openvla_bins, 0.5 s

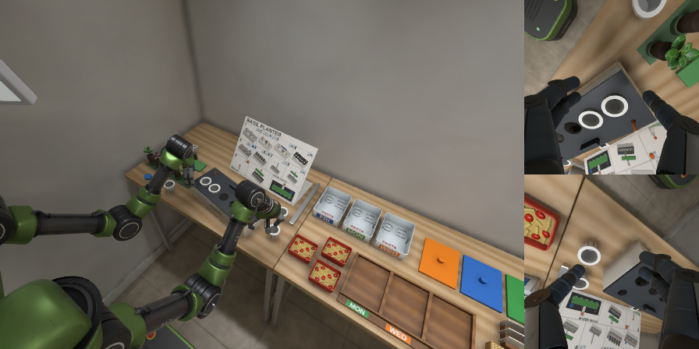R 8 190 974, -11 57 81, -99 0 -14, 73, tips 0 -46 146, 12 45 147, -12 44 147. L -319 8 1154, -2 71 70, -9 -70 71, 84, tips 0 51 145, 12 -50 147, -12 -50 147. Base. Camera 976, 2 -71 -71

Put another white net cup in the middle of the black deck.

128 128 128 128 128 128 149 128 128 128 128 128 128 128 128 128 50 123 152 130 108 110 171 128 128 128 128 128 128 128 128 128 128 128 128
